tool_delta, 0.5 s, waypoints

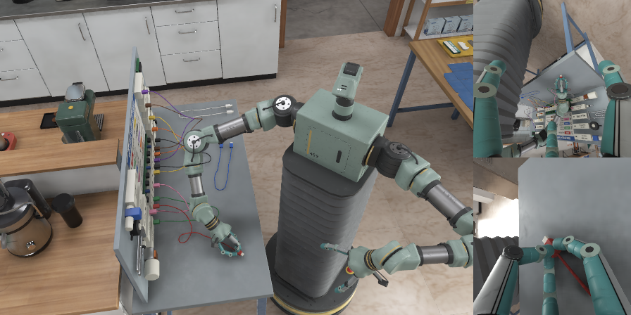R -52 1476 804, 59 71 -38, -60 70 38, 6, tips 0 -5 140, 13 2 144, -14 2 144. L 300 1206 598, -41 85 34, -22 27 -94, 142, tips 0 82 147, 71 -41 147, -71 -41 147. Base. Camera 1491, -3 74 67, 100 4 0

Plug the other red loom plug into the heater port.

R503473437515511510510t500510494i467489475m533490475 L500500500500500500500 B500500500
